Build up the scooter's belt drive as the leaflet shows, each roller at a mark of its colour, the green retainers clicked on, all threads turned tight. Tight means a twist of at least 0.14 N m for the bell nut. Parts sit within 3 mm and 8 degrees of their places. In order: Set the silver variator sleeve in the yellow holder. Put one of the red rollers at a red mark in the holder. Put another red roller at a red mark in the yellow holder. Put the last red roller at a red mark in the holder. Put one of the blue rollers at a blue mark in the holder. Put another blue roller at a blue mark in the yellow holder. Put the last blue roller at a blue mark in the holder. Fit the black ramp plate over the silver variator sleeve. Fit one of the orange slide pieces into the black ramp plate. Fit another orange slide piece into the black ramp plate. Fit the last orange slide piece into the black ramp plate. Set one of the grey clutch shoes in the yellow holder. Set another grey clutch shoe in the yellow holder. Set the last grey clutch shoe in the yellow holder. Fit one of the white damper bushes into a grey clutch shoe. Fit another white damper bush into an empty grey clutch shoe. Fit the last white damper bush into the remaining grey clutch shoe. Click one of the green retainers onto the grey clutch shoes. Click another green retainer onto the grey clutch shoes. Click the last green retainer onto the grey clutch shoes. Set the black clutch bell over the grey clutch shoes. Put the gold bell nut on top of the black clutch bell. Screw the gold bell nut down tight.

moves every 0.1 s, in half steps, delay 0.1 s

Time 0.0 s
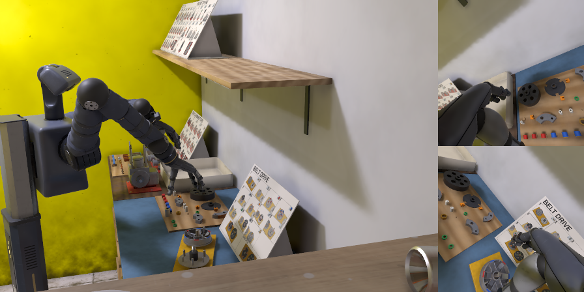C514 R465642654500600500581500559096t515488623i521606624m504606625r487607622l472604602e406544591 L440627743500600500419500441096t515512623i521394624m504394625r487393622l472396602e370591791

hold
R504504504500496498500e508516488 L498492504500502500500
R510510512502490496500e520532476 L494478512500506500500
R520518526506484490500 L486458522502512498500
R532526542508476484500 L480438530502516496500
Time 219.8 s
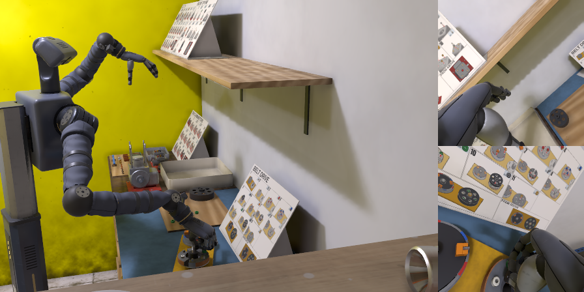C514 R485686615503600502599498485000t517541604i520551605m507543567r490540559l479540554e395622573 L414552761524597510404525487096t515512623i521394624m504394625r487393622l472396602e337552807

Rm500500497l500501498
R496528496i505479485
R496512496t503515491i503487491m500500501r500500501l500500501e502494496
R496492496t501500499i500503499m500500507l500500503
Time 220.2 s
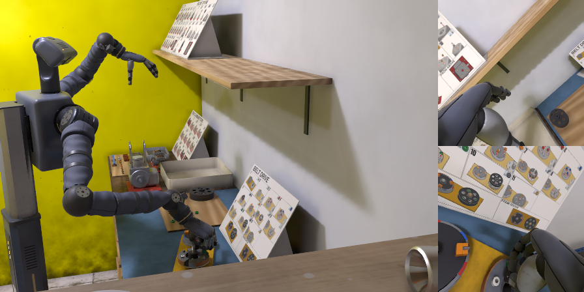C514 R485685615502600502599498485000t517541604i520551606m507543564r490541557l478541552e395621573 L415552761524597510404525487096t515512623i521394624m504394625r487393622l472396602e337552807

R496468498t500487502i498515501m500500506r500500505l501498505
R496442508500500498500t500486502i498516502r500499505l501499506
R488430534498498492500t500487503m500500502
R481432562498494488500t500494501m499500505r500500502l500500502e504498500
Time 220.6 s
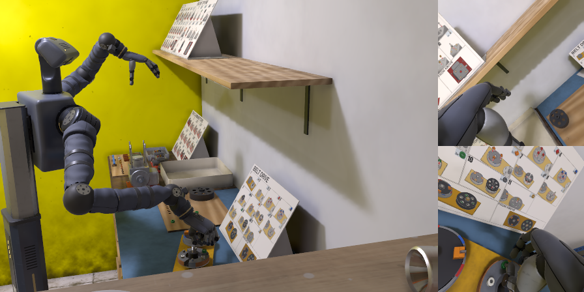C514 R484677616502600501599498485009t517530606i518565607m507543570r490540563l479539558e394618571 L416552760523597510404524487096t515512623i521394624m504394625r487393622l472396602e337552807

R475458586500494488500t500498500r500500502l500500501e512514510
R467488602502496488500r500500502e518532524
R461500608502498492500
R455500606504500496500r500500501
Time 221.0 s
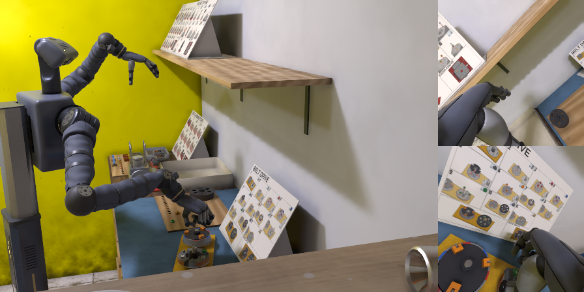C514 R478670636511599501599489488014t517526607i518567608m506543574r490540565l479539559e398624576 L416553761523597510404524487096t515512623i521394624m504394625r487393622l472396602e337552807

R453500604504500498500
R449502604504500500500
R449502604504502502500
R449506602504502504500
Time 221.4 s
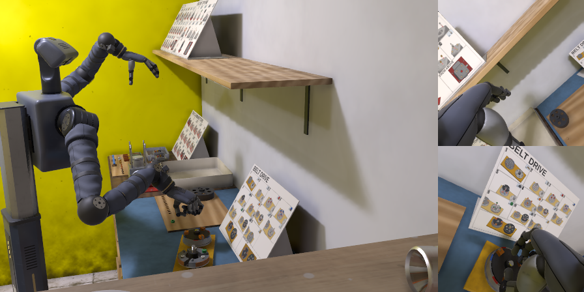C514 R467670659513599504598488487014t517526607i518567608m506543575r490540566l479539559e402639590 L416552761523597510404524487096t515512623i521394624m504394625r487393622l472396602e337552807

R449514602502502508500e511562592
R449522598500502510500e507554596
R453534590498502510500e499546592
R457546580496502510500e493538580
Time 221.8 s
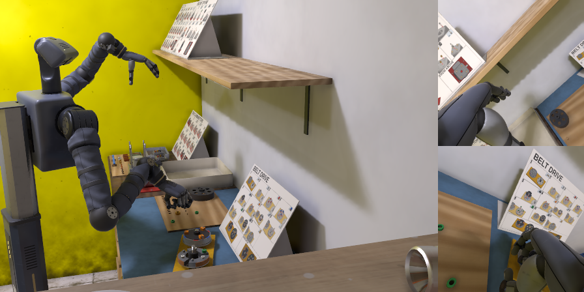C514 R456673681508600504599493485014t517526607i518567608m506543575r490540566l479539559e403651611 L416552761523597510404524487096t515512623i521394624m504394625r487393622l472396602e337552807

R467552558496500510500
R478552536494500508500
R490542518496500506500
R494530508
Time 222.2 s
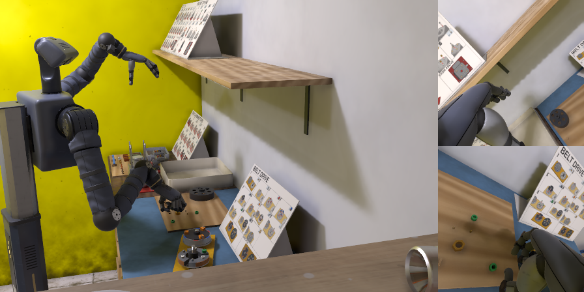C514 R449684692501600500599499485014t517526607i518567608m506543575r490540566l479539559e401655621 L416553761523597510404524487096t515512623i521394624m504394625r487393622l472396602e337552807

R498516502
R500506500500500500500
R500500500
hold
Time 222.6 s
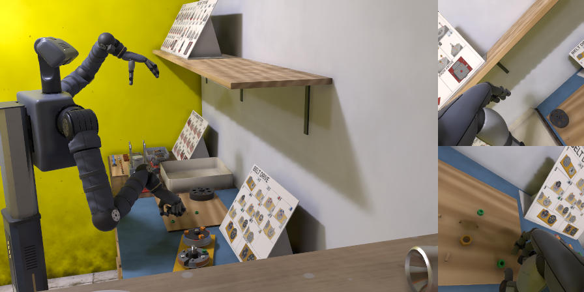C514 R449687693500600500599500485014t517526607i518567608m506543575r490540566l479539559e400655621 L416553761523597510404524487096t515512623i521394624m504394625r487393622l472396602e337552807

R500502500
R500518504
R500534508
R500534508
R500526504
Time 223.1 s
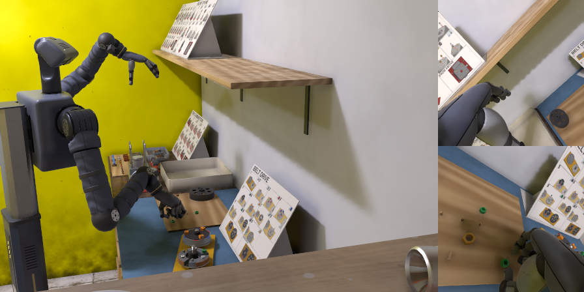C514 R449692694500600500599500485014t517526607i518567608m506543575r490540566l479539559e399656622 L416553761523597510404524487096t515512623i521394624m504394625r487393622l472396602e337552807

R498516502
hold
R500500500
Rt500504500i500496500
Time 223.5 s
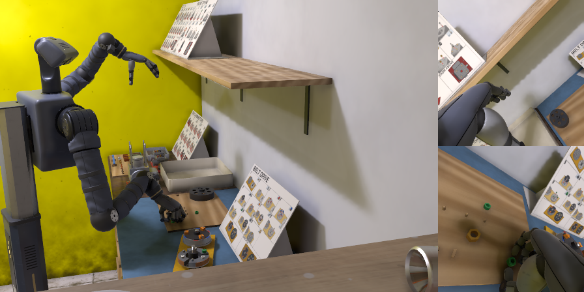C514 R448695695500600500599500485014t517526607i518567607m506543575r490540566l479539559e398656622 L416553761523597510404524487096t515512623i521394624m504394625r487393622l472396602e337552807

Rt500505500i500495500
hold
Ri500495500
Rt500502500i500495500
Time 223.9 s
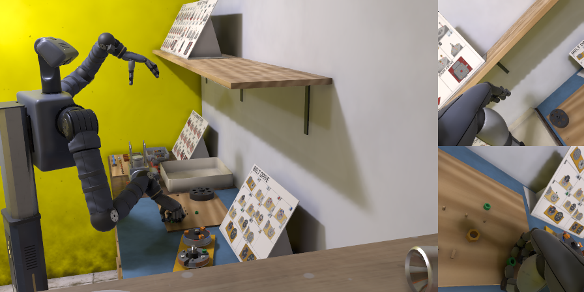C514 R449695695500600500599500485007t517531607i518563608m506543574r490540566l479539559e398656622 L416553761523597510404524487096t515512623i521394624m504394625r487393622l472396602e337552807

Ri501495500
Ri500498500
Rt500500499i500499499m500500499
Rt500502498i500497498m501500497r500500498l500500497
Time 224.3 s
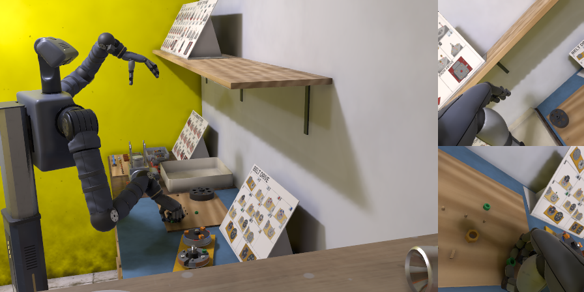C514 R449694695500600500599500485005t517532607i518560608m506543574r490540566l479539559e398656622 L416553761523597510404524487096t515512623i521394624m504394625r487393622l472396602e337552807

Rr500500497
Rm500500497
Ri500498500m500500497r500500497l501501498
Rm500500497r500501498l500501498
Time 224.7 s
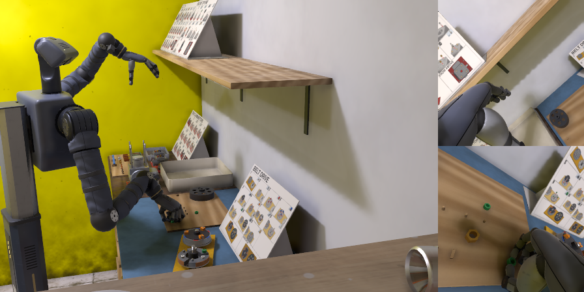C514 R449695695500600500599500485003t517533606i518559607m506543570r491540562l479540556e398656622 L416553761523597510404524487096t515512623i521394624m504394625r487393622l472396602e337552807

R500496500
R500478498m500501499r499501499
R504456494502500502500e516496496
R514434478504498502500e524488480
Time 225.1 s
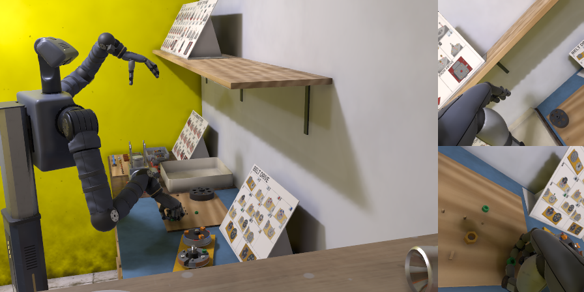C514 R449690694500600501599500485004t517533606i518560608m507544568r490541561l478540555e400656621 L416553761523597510404524487096t515512623i521394624m504394625r487393622l472396602e337552807

R524422458506498502500e524480462
R535432432508498504500e519472438
R543448412508496504500e513462418
R545460402504496504500e507454410
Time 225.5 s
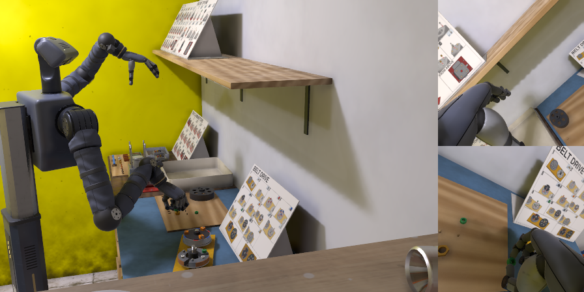C514 R456675681498600506599503487004t517533606i518560608m507544568r490541561l478540555e404650608 L416553761523597510404524487096t515512623i521394624m504394625r487393622l472396602e337552807

R543468398t501500500i501497498e501448412
R543474398500500502500e493444414
R541478398498500502500t500501500
R539482394t500502500i501496499m500500499r500501499
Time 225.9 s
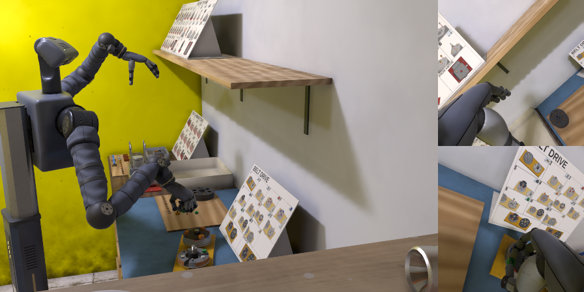C514 R466669658495600506599505488004t518532606i519559607m507544568r490541561l478540555e403637590 L416553761523597510404524487096t515512623i521394624m504394625r487393622l472396602e337552807

R537484392496500502500t500503499m500500498l501500499
R533488392i500495498r500501498
R529492390496502498500t500504499m500500498r500501498l500501498
R523496390496502496500
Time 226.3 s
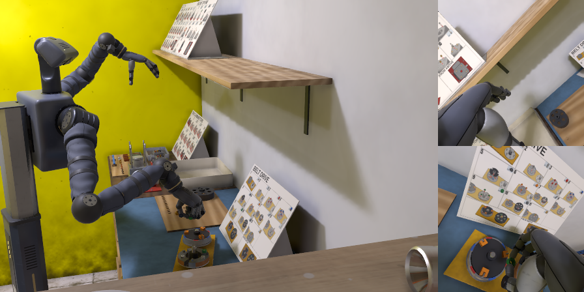C514 R473667634495600504599506488004t518533607i518559608m507544566r490542559l479541553e395628578 L416553761523597510404524487096t515512623i521394624m504394625r487393622l472396602e337552807

R519504388496502496500
R511516388496504494500
R501528394496504492500
R495544412496502492500
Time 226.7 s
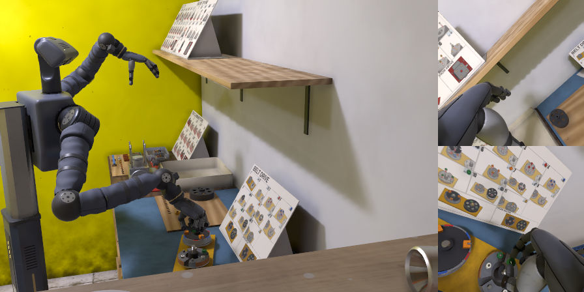C514 R476670610499600502599502486004t518532607i518559608m507544565r490542558l478541553e381625573 L416553761523597510404524487096t515512623i521394624m504394625r487393622l472396602e337552807

R493556432496502492500e454502500
R494554460496502494500
R496546484
R498530496t500503498i501496498m500500499r500500499
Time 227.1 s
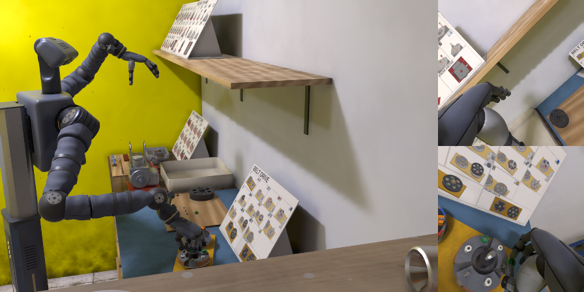C514 R475681600502600500599498485004t518532607i518559608m507544565r490542558l478541553e375626574 L416553760523597510404524487096t515512623i521394624m504394625r487393622l472396602e337552807

R500516500t500502499i500497499m500500501r500499500
R500510500r500499501l501499501
R500508500m500500502r500500502l501499502
Rm500500502r500500502
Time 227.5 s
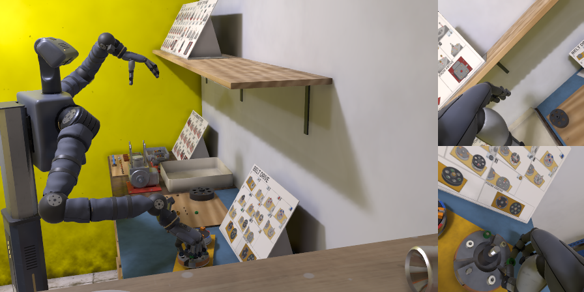C514 R475684600503600500599497485004t518533607i518559608m507544566r490541559l479540553e374627575 L416553761523597510404524487096t515512623i521394624m504394625r487393622l472396602e337552807

hold
hold
R500502500502500500500
R502506500504500498500
R502508498
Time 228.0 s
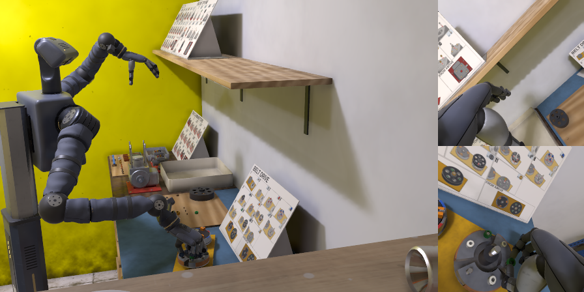C514 R475684600503600501599497485004t518533607i518559608m507544568r490541560l479540554e374627575 L416553761523597510404524487096t515512623i521394624m504394625r487393622l472396602e337552807

R500506500500500500500
R500506500
R500506500
hold
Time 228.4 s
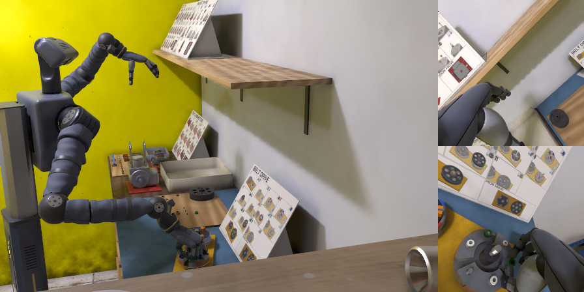C514 R476686600503600501599497485004t518533607i518559608m507544568r490541560l479540554e374628576 L416553761523597510404524487096t515512623i521394624m504394625r487393622l472396602e337552807

hold
R500500500
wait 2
Rt500501500i500499500
Rt500499500i500501500
Rt500498500i500502500
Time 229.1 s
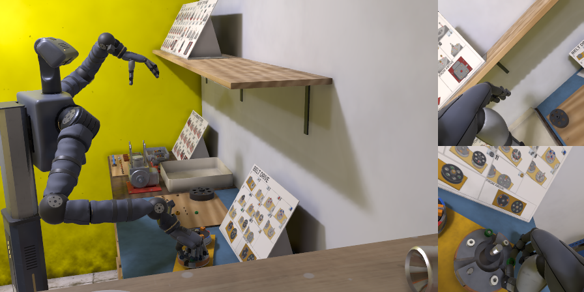C514 R476686600503600501599497485005t518532607i518560609m507544568r490541560l479540554e374628576 L416553761523597510404524487096t515512623i521394624m504394625r487393622l472396602e337552807

Rt500496500i500503499
Rt500495501i500504499
Rt500498500i499504500m500500501r500500501l500500501
Rm500499504r500500502l500500502
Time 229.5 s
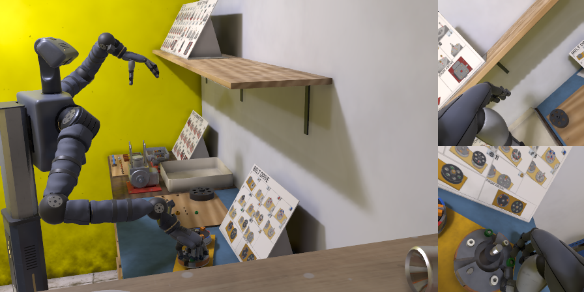C514 R476686600503600501599497485012t518527608i518564608m507544568r490541560l479540555e374628576 L416553761523597510404524487096t515512623i521394624m504394625r487393622l472396602e337552807

Rt500502499i500501500m500499505r500500503l500500503
R500492500t500501499l500500502
R498486502m500500503r500500502l500500502
R498486502r500500502
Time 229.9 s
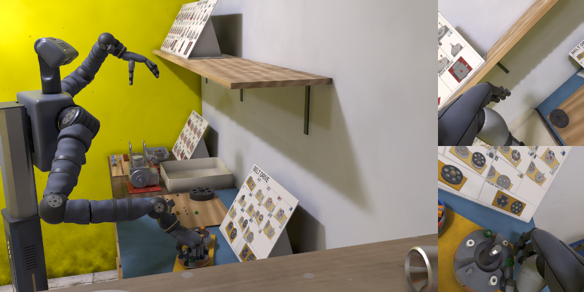C514 R475685600503600501599497485010t518529606i518565608m507543573r490541563l478540558e374628576 L416553761523597510404524487096t515512623i521394624m504394625r487393622l472396602e337552807

R498488500
Rr500499501
Rr500499501l501499501
Rt500504500i500496500r500499501
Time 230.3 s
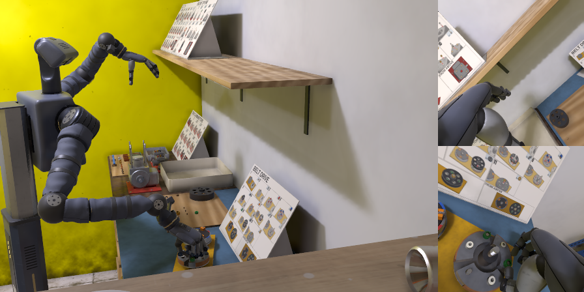C514 R475683600503600501599497485010t518529606i518565608m507543574r490541565l478540559e374627575 L416553761523597510404524487096t515512623i521394624m504394625r487393622l472396602e337552807

Rt500505500i500495500
Ri501495500
Ri501495500
Ri501495500
